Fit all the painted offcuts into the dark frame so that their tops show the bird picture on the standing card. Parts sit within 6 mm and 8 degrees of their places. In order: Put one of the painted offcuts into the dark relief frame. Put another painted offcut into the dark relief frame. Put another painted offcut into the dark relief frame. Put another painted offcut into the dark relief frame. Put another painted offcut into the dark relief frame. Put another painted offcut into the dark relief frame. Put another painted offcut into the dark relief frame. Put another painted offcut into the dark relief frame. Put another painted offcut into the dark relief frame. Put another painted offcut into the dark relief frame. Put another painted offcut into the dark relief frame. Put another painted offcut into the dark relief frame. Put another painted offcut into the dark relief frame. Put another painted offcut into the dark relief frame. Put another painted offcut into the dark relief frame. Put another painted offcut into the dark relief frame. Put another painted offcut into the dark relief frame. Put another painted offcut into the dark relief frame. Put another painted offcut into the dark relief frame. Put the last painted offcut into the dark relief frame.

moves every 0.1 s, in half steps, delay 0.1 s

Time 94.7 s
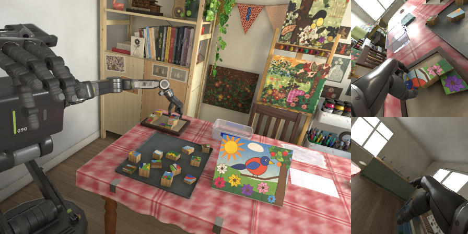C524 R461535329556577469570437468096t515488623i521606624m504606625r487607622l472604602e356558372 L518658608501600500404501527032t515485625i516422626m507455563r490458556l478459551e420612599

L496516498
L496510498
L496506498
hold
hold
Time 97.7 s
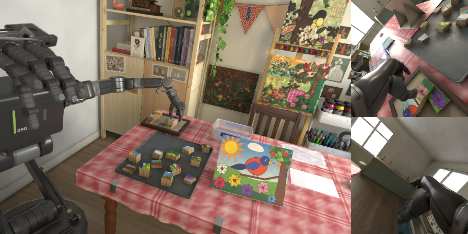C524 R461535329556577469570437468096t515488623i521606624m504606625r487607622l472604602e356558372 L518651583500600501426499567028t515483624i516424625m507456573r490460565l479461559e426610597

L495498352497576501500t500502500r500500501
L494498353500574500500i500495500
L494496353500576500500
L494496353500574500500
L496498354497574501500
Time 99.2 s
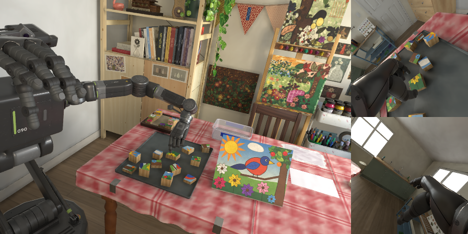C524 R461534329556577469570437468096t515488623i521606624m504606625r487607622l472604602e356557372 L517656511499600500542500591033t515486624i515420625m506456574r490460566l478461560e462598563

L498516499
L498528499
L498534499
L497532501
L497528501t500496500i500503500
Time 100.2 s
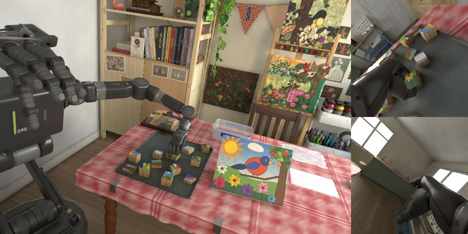C524 R461535329556577469570437468096t515488623i521606624m504606625r487607622l472604602e356558372 L518666511500600500542500591027t515482624i515424626m506456574r490460566l478461560e463601562

Lt501494499m500500497r500500497
Lt501493499i501507499l501500497
Lm500500497r500500497
Lt500493499m500500497r500500497l500500498
L497490501m500500497l500500498
L497474501500498500500m500500497r500500497l500500498
L497448507498492499500e491480515
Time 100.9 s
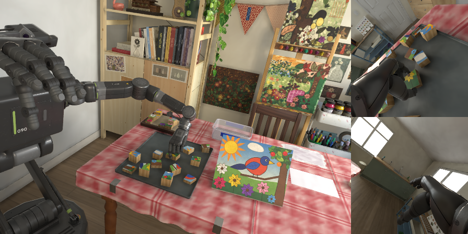C524 R461535329556577469570437468096t515488623i521606624m504606625r487607622l472604602e356558372 L518666511500600500542500591025t515481624i515425625m507456569r490460561l479461556e463601562

L495420515498484499500m500500497r500499498l500499498
L493412530500468500500
L490430544500450500500
L490460559500436500500m500499499r500499499l500499499
L490482568500428500500
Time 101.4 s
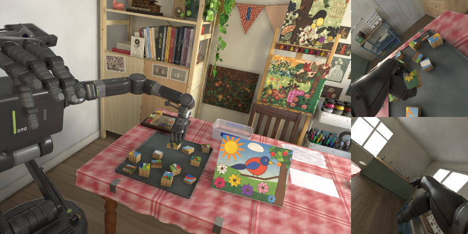C524 R461535329556577469570437468096t515488623i521606624m504606625r487607622l472604602e356557372 L517651516500600500524500597025t515481624i515425625m507456566r490459559l478460553e457597571

L488492572500424500500
L487496574500422500500
L486496573500420500500
L485496570500420500500e422544554
L483496569498422499500e426544545
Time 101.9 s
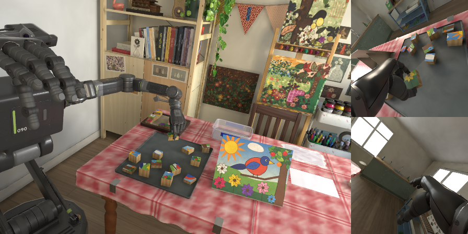C524 R461535329556577469570437468096t515488623i521606624m504606625r487607622l472604602e356557372 L514649533500600500464500593026t515481624i515425625m507455565r490459558l478459553e439605589

L483496569498422499500e429542537
L480496570500422500500
L478496569500420500500
L477498569500422500500
L476496566500422500500e450518516
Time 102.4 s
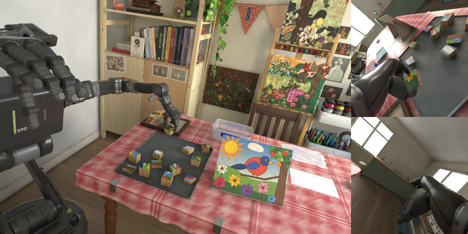C524 R461534329556577469570437468096t515488623i521606624m504606625r487607622l472604602e356557372 L510649549500600500416500554026t515481624i515425625m507455565r490459558l478459553e422613598

L473498567500422500500e459516512
L471498566500420500500e464510510
L470498568500420500500e470506508
L469496565500422500500e478504505
L467496566500422500500e486504502
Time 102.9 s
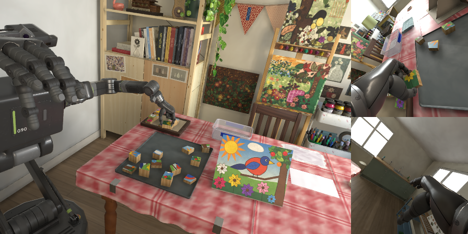C524 R461535329556577469570437468096t515488623i521606624m504606625r487607622l472604602e356558372 L505649565501600500400501493026t515481624i515425625m507455565r490459558l478459553e412616602

L466496563500422500500e490500502
L463498564501420503500e497498501
L462498562501422503500e503500499
L462498562501422503500
L460498561500422500500
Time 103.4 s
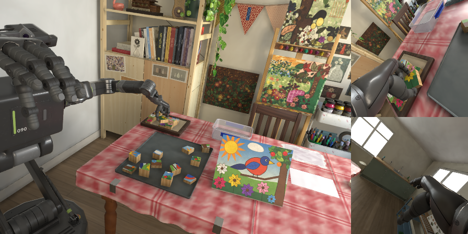C524 R461535329556577469570437468096t515488623i521606624m504606625r487607622l472604602e356558372 L497649580501600500424500435026t515481624i515425625m507455565r490459558l478459553e409617602

L465504556500428500500
L469514547499440502500t501493499r499499500
L478522534501458503500
L484522519501474503500e499484502
L492516507
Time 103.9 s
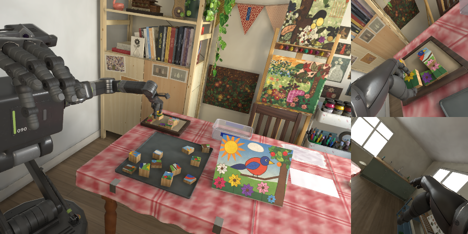C524 R461535329556577469570437468096t515488623i521606624m504606625r487607622l472604602e356558372 L489652593501600500467500406026t515481624i515425625m507455565r490458558l478459553e409616602

hold
L497500501500500500500
hold
hold
L496498498
hold
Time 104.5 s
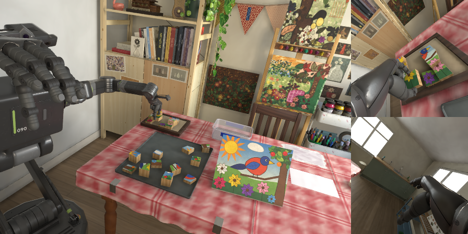C524 R461535329556577469570437468096t515488623i521606624m504606625r487607622l472604602e356558372 L489654594500600500472500404026t515481624i515425625m507455565r490458558l478459553e409614602

hold
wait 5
L501498498500498500500
L503500499499498502500
L503508499
L500516500
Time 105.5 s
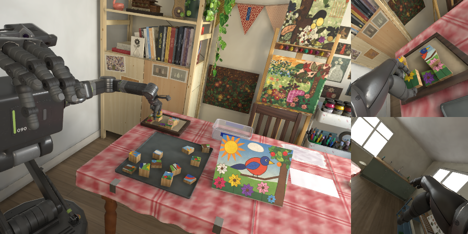C524 R461535329556577469570437468096t515488623i521606624m504606625r487607622l472604602e356557372 L489654594500600500473500404026t515481624i515425625m507455565r490458558l478459553e410614602

L498522499
L496524500
L496516500
hold
L498498499
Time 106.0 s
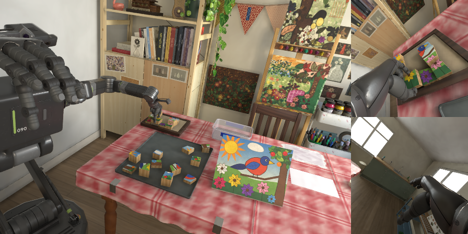C524 R461535329556577469570437468096t515488623i521606624m504606625r487607622l472604602e356557372 L489659594499600500473500404026t515481624i515425625m507455565r490458558l478459553e410614602

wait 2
L498500499
L500502500502502501500
L500504500
L499502497
L499504497
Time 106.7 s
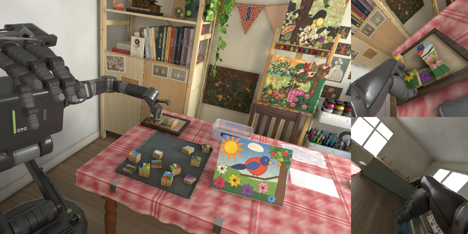C524 R461535329556577469570437468096t515488623i521606624m504606625r487607622l472604602e356557372 L489661594499600501472500404026t515481624i515425625m507455565r490458558l478459553e410613602

L498504499
L497506501
L496506500
hold
L498500499
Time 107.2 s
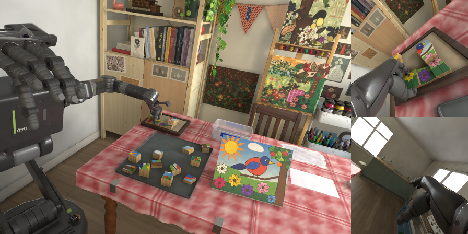C524 R461535329556577469570437468096t515488623i521606624m504606625r487607622l472604602e356557372 L489662593499600501472500404026t515481624i515425625m507455565r490458558l478459553e410613602

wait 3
Lt501495500i500505500
Lt500498500i500502500
Lt500501500i500499500
Lt500501500i500499500
Lt500502500i500498500
Lt500502500i500498500
Lt500502500
Lt500502500m500501502r500500502l500500501
Li500499500m500501505r500500503
Lm500500506r500502506l501503503
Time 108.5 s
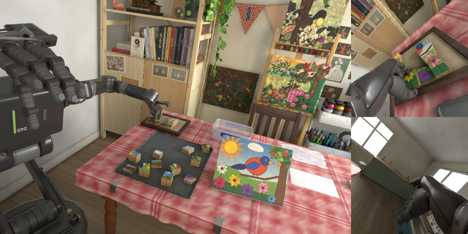C524 R461535329556577469570437468096t515488623i521606624m504606625r487607622l472604602e356557372 L489663593499600501472500404031t515485624i515422626m507456566r490458559l478459553e410613602

L498494499m500500506l501502504
L498482499499500497500m500500505l500500503
L496468498r500500502l500500503
L496450494499502497500r500500502
L499442484498504499500t500503500i500497500l501501502
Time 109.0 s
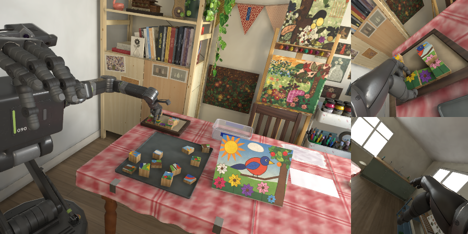C524 R461535329556577469570437468096t515488623i521606624m504606625r487607622l472604602e356557372 L489659593500600500472500404031t515485624i515421626m507456574r490460565l478460558e410613602

L502454459500512500500e515502496
L504476431500522500500t500503500
L505492396500534500500
L508496371500542500500
L507498353500546500500
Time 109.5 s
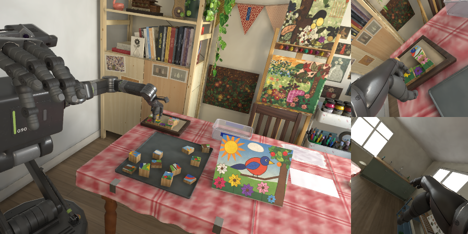C524 R461535329556577469570437468096t515488623i521606624m504606625r487607622l472604602e357558372 L490652579500600500457500410036t515488624i515418626m507456574r490460566l479461559e413613601

L509498349500548500500
L510498348500550500500
L510498348500550500500
L508496347498550499500
L508496347498550499500
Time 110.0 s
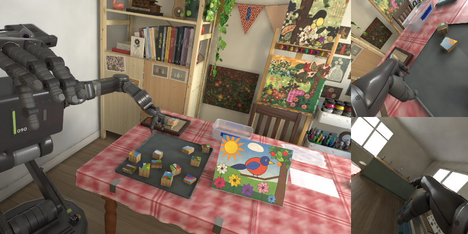C524 R461535329556577469570437468096t515488623i521606624m504606625r487607622l472604602e357558372 L494652544500600501425501433036t515488624i515418626m507456574r490460566l479461559e430607595

L508496347498550499500
L510498348500548500500e589470423
L508498351500548500500e582470415
L509496358498546499500e571468414
L505504381497538501500
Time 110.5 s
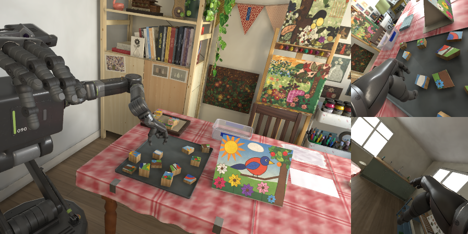C524 R461535329556577469570437468096t515488623i521606624m504606625r487607622l472604602e356557372 L496652508500600501405501468036t515488624i515418626m507456574r490460566l479461559e451600578

L505510405498530499500
L501516441500520500500
L501514470498512499500
L499508488
hold
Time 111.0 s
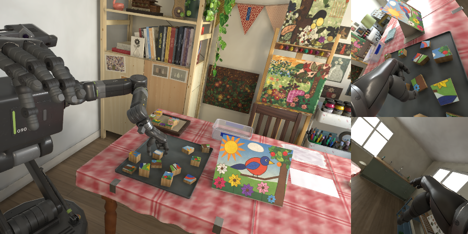C524 R461535329556577470570437468096t515488623i521606624m504606625r487607622l472604602e356557372 L498656491500600500401500486036t515488624i515418626m507456574r490460566l479461559e460598566

hold
hold
L498508504
L496520503502500501500
L496534503
L497540501
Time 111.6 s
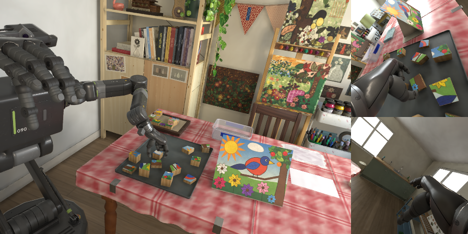C524 R461535329556577469570437468096t515488623i521606624m504606625r487607622l472604602e356557372 L498658491500600500401500486036t515488624i515418626m507456574r490460566l479461559e460598566

L499538502
L497532501t500496500i500503500
L498520499t500494500i500505500
L498512499
Lt500496500i500505500
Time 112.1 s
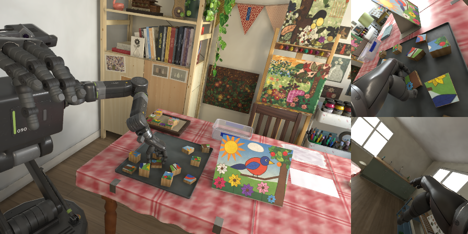C524 R461535329556577470570437468096t515488623i521606624m504606625r487607622l472604602e356558372 L498666491500600500401500486031t515484624i515422626m507456574r490460566l479461559e461601565

Lt500498500
Lt501492499i501510499m500500498r500500498l500500499
Lt502485498i502516497m500500497r500500497l501500497
Lt502483497i502517497
Lt501481497i502518497m500500497r500500497
L497498501m500500497r500500497l501500498
Lm500500497l500500498
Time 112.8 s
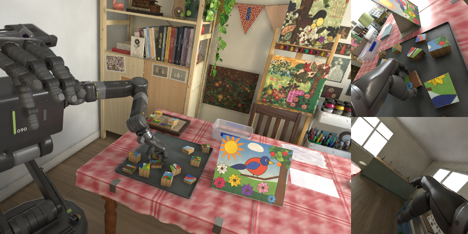C524 R461535329556577470570437468096t515488623i521606624m504606625r487607622l472604602e356558372 L498667491500600500401500486028t515483624i515424625m507456571r490460563l479461556e461601564

Li501518496m500500497r500500497l500500498
L499500502m500500497l500500498
Lm500500497r500499497l500499498
hold
Lm500500497r500499498l500499499
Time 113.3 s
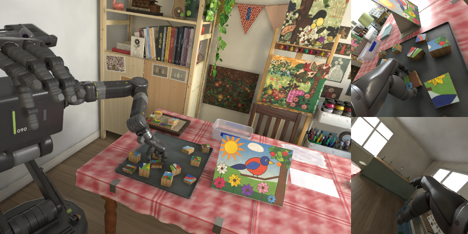C524 R461535329556577470570437468096t515488623i521606624m504606625r487607622l472604602e356557372 L498667491500600500401500486028t515483624i514424625m507456566r490460559l479460553e461601565

hold
Lm500499498r500499498l500499499
L497492501
L497478501499500497500
L498450504e494482508
L500420509499498497500r500498499l500499499
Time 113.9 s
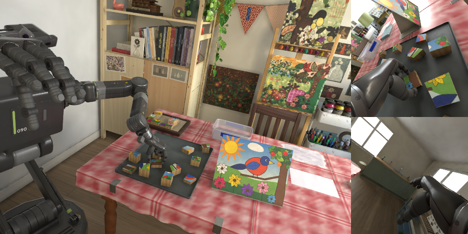C524 R461535329556577470570437468096t515488623i521606624m504606625r487607622l472604602e356558372 L498666491500600500401500486028t515483624i514424625m507455563r490458557l478459551e461601565

L504412529500490500500
L511432556500480500500
L524460591500468500500
L531482621500458500500
L536492643500452500500
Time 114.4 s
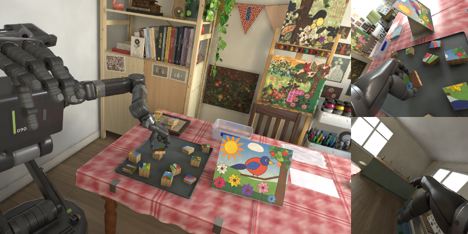C524 R461535329556577470570437468096t515488623i521606624m504606625r487607622l472604602e356557372 L500651501501600500403501475028t515483624i514424625m507455563r490457556l478458550e456598572

L538498653500448500500
L539498656500446500500
L539498656500446500500
L539496656502446501500
L539496656503446499500t500482497i503518497
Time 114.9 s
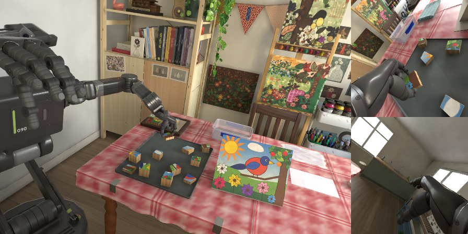C524 R461534329556577469570437468096t515488623i521606624m504606625r487607622l472604602e356557372 L509650536500600499421500438028t515483624i514424625m507455563r490457556l478458550e443603586

L538496653503448499500
L538496650501448498500e486508511
L535500636500452500500e496506505
L529504613500460500500e504504497
L521508578503472499500e506500496
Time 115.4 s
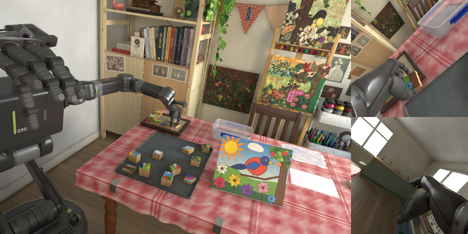C524 R461535329556577469570437468096t515488623i521606624m504606625r487607622l472604602e356558372 L518650571500600499454499411028t514483624i516424626m507455563r490457556l478458550e438605590

L510510544503484499500
L504508520
L500504504501498498500
hold
hold
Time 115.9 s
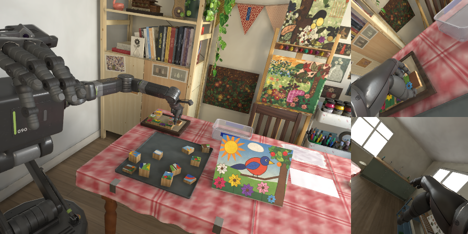C524 R461535329556577469570437468096t515488623i521606624m504606625r487607622l472604602e356558372 L521653583500600500466500406028t514483624i516424626m507455563r490457556l478458550e439605590

hold
Lt502482496
hold
L498494499
L497494496
hold
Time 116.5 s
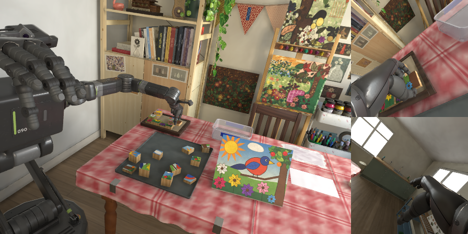C524 R461535329556577469570437468096t515488623i521606624m504606625r487607622l472604602e356558372 L521653583500600500466500406028t514482624i516424626m507455563r490457556l478458550e438605590

hold
Lt503482497
hold
hold
hold
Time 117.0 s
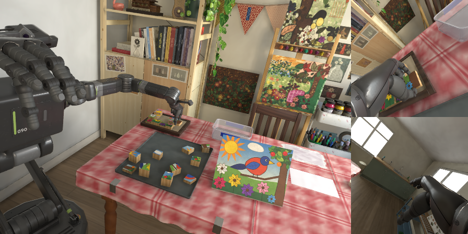C524 R461535329556577469570437468096t515488623i521606624m504606625r487607622l472604602e356558372 L521653582500600500466500406028t515483624i516424626m507455563r490457556l478458550e439605590

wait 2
L498498499502498501500
L496500498502496501500
L496508498502496501500
L496516500
L497522501
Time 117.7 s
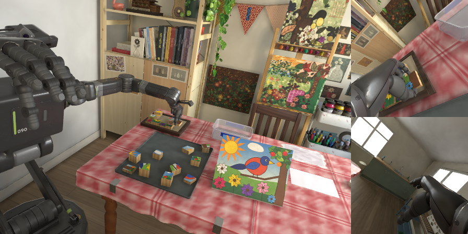C524 R461535329556577469570437468096t515488623i521606624m504606625r487607622l472604602e356558372 L521654582500600501468501405028t515483624i516424626m507455563r490457556l478458550e439605589

L497526501
R496498500 L497528501
L496526500
L493518501
L491508500
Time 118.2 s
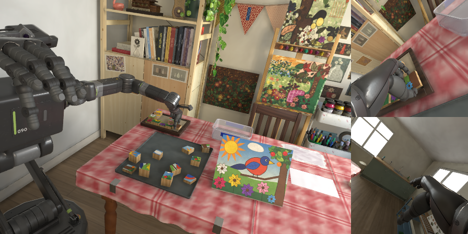C524 R461535329556577470570437468096t515488623i521606624m504606625r487607622l472604602e356558372 L521660582500600501468501405028t515483624i516424626m507455563r490457556l478458550e440605589

L492504503
L495502502
L497502501
hold
hold
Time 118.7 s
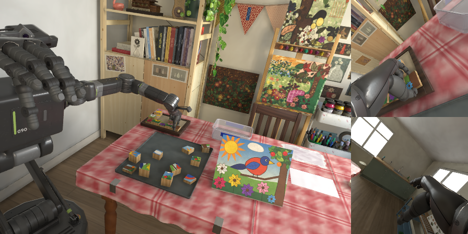C524 R461535329556577469570437468096t515488623i521606624m504606625r487607622l472604602e356558372 L520662583500600501468501405028t515483624i516424626m507455563r490457556l478458550e439605590

hold
Lt501486498i501514498
Lt500495500i500505500
Lt500501500i500499500
Lt500501500i500499500
Lt500502500i500498500
Lt500502500i500498500
Lt500504500i500496500m500500502r500501501l500501501
Lt500503500m500501506r500501502l501503503
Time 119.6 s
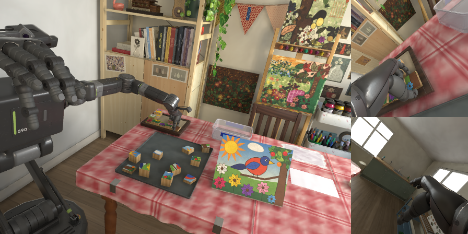C524 R461535329556577469570437468096t515488623i521606624m504606625r487607622l472604602e356558372 L520662583500600501468501405033t515486624i515421626m507455563r490457556l478458550e439605589

Lm500502507r500502506l500501504
Lm500501507r500501504l501502504
Lm500500506r500502507l501501505
L497484501i500501500l501501504
L498468499498500499500r500501505l500500503
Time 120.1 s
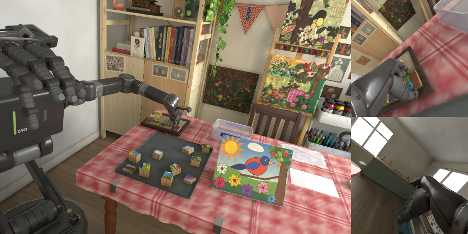C524 R461535329556577469570437468096t515488623i521606624m504606625r487607622l472604602e356558372 L520662583500600501468501405036t515488624i515418626m507457573r490459563l479461556e439605589

L497444496
L499430488t500498500i500501499l500500502
L502442468t500496500i500503500l500500501
L506468441500502500500t500490499i500508499m500500498r500500498l501499499
L511490406500506500500t500498500i500502500m500500501r499500500l501500500
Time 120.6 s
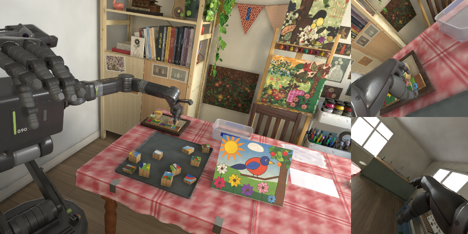C524 R461534329556577469570436468096t515488623i521606624m504606625r487607622l472604602e356558372 L520651579500600500468500405033t515486624i515420626m507456574r490460566l478461559e439604589

L515496379500508500500t500502500i500498500
L517496360500508500500r500500501l500500501
L519496352500506500500e571486425
L519496347500506500500e572484412
L519496347500508500500e569484404
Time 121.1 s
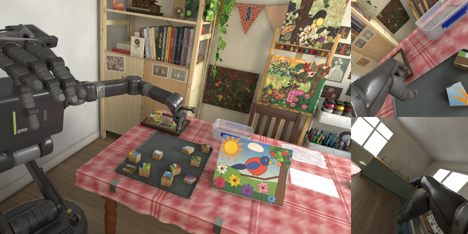C524 R461535329556577469570437468096t515488623i521606624m504606625r487607622l472604602e356558372 L525651549500600500463500407033t515486624i515420626m507456575r490460566l479461559e452603578

L519498347499508502500
L518498349500508500500
L519496347500508500500
L517498347500508500500
L520496346498508499500e537494365
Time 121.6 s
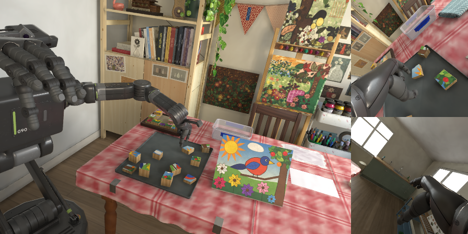C524 R461535329556577469570437468096t515488623i521606624m504606625r487607622l472604602e356558372 L530651514499600501457501410033t515486624i515420626m507456575r490460566l479461559e467600554

L519498347498508499500e526494360
L519496352499508497500
L517500356500508500500
L513512378500508500500
L510524403
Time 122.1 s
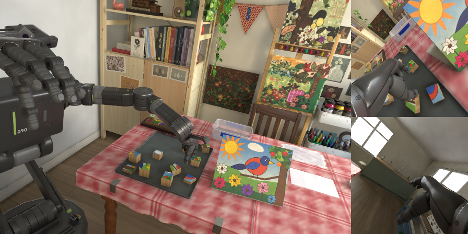C524 R461535329556577469570437468096t515488623i521606624m504606625r487607622l472604602e356558372 L536651479499600501452500412033t515486624i515420626m507456575r490460566l479461559e473600521

L505526443499504497500
L503520470
L500510491
hold
hold
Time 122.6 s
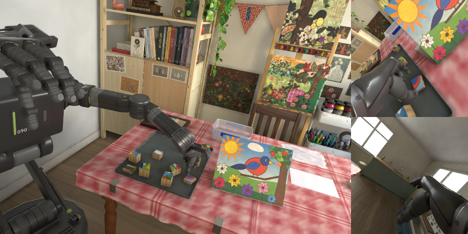C524 R461535329556577470570437468096t515488623i521606624m504606625r487607622l472604602e356558372 L537656468500600500450500414033t515486624i515420626m507456575r490460566l479461559e471603505

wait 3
L498498504
hold
L498498504
hold
hold
L496508503
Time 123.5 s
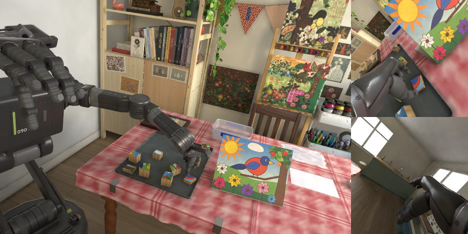C524 R461535329556577470570437468096t515488623i521606624m504606625r487607622l472604602e356558372 L537656468500600500450500414033t515486624i515420626m507456575r490460566l479461559e471603506

L496520503
L496532503
L497538501
L497538501
L497532501t500496500i500503500
